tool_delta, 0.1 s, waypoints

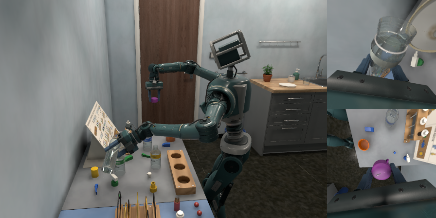R -60 465 1530, 0 100 -1, -96 -1 -29, 49. L -246 564 979, -84 48 -26, 40 87 30, 54. Base. Camera 753, 0 33 94, 100 -1 0

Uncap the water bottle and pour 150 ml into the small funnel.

R500500501500500501491 L502500499501499502490 B500500500
